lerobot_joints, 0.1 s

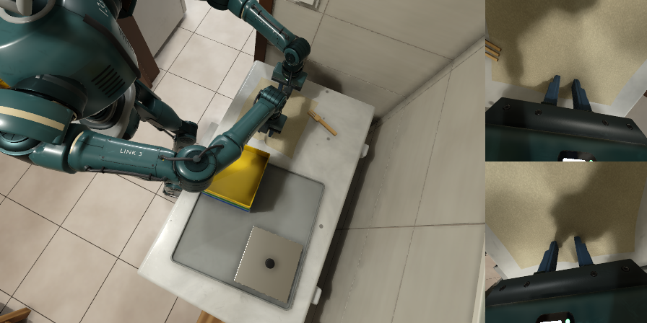R joints 79 5 -100 64 -96 75 -10, 515 6 13, 1 1 -100, 94 -33 1, 32. L joints 70 24 -80 61 74 -82 -73, 574 175 13, 0 -1 -100, -94 33 -1, 24. Torso joints 436. Base. Camera 461 -358 779, -2 30 -95, 99 11 2
{"right_j1.pos": 79.0, "right_j2.pos": 5.2, "right_j3.pos": -100.0, "right_j4.pos": 64.0, "right_j5.pos": -95.6, "right_j6.pos": 74.9, "right_j7.pos": -10.3, "right_grip.pos": 29, "left_j1.pos": 69.8, "left_j2.pos": 24.3, "left_j3.pos": -79.7, "left_j4.pos": 61.2, "left_j5.pos": 73.7, "left_j6.pos": -82.3, "left_j7.pos": -73.2, "left_grip.pos": 22, "t1.pos": 435.7, "forward.pos": 0.0, "left.pos": 0.0, "turn_left.pos": 0.0}

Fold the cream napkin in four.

{"right_j1.pos": 78.7, "right_j2.pos": 5.1, "right_j3.pos": -100.2, "right_j4.pos": 63.6, "right_j5.pos": -95.7, "right_j6.pos": 74.6, "right_j7.pos": -10.6, "right_grip.pos": 20, "left_j1.pos": 69.6, "left_j2.pos": 23.9, "left_j3.pos": -79.7, "left_j4.pos": 60.3, "left_j5.pos": 73.6, "left_j6.pos": -81.9, "left_j7.pos": -73.6, "left_grip.pos": 13, "t1.pos": 435.2, "forward.pos": 0.1, "left.pos": 0.0, "turn_left.pos": 0.0}
